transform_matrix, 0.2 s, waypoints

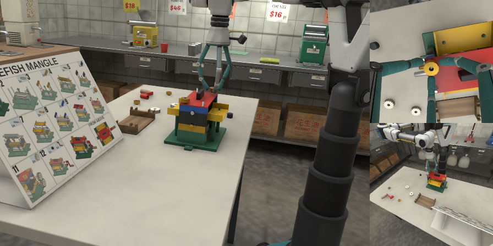R 355 -240 156, 0 0 -100, 96 26 0, 33, tips 0 -23 200, 20 12 200, -20 11 199. Base. Camera 823 756 413, -33 -88 -34, -94 33 6
matrix: -0.263 0.965 0.000 0.355 0.965 0.263 0.001 -0.240 0.001 0.000 -1.000 0.156; gripper: 0.033; thumb: 0.000 -0.023 0.200; index: 0.020 0.012 0.200; middle: -0.020 0.011 0.199
base: 0.000 0.000 0.000

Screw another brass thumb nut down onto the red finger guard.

matrix: -0.290 0.957 -0.001 0.355 0.957 0.290 0.001 -0.240 0.002 -0.001 -1.000 0.156; thumb: 0.000 -0.022 0.200
